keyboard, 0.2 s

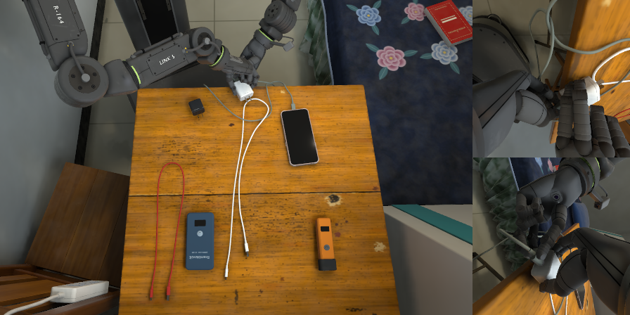R 18 881 526, 16 89 -42, 93 0 36, 35, tips 5 12 104, 17 58 105, 5 60 104, -9 36 47, -19 35 42. L -2 879 559, -71 -2 -71, 7 -100 -4, 0, tips 12 -33 104, 20 -46 106, 5 -45 105, -9 -36 47, -18 -35 42. Base. Camera 1551, 0 94 34, 100 0 0

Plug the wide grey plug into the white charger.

R> a1 w1 x15 L> x1
